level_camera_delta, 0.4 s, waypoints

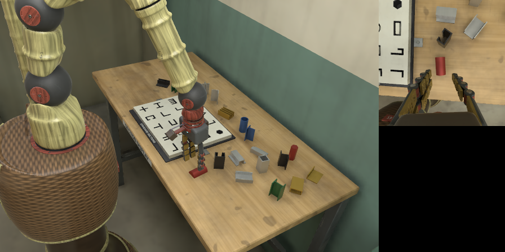R 54 796 846, 8 99 10, 57 4 -82, 52. Base. Camera 876, 3 61 79, 100 -4 0

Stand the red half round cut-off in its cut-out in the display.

R501512504501499499498
